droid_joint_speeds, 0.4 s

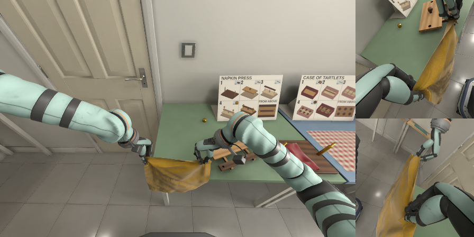R joints 43 41 -26 125 109 -108 38, 378 -91 152, -17 0 -99, 37 93 -6, 0, tips 12 30 105, 20 40 105, 5 43 106. L joints 126 62 -125 128 100 -39 73, 379 121 153, -39 0 -92, -83 42 36, 0, tips 13 -36 105, 21 -42 105, 6 -39 106. Torso joints 239. Base. Head 0 34. Camera 150 0 571, 74 0 -67, 0 -100 0

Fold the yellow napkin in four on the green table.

[0.15, -0.30, 0.08, -0.78, -0.23, 0.03, -0.65, 1.00, 0.000, 0.000, 0.000, 0.000, 0.000, 0.000, 0.000, 0.000, 0.000, -0.27, -0.21, 0.07, -0.59, -0.21, 0.16, -0.22, 1.00, 0.000, 0.000, 0.000, 0.000, 0.000, 0.000, 0.000, 0.000, 0.000, 0.003, 0.000, 0.000, 0.000, 0.00, 0.00]
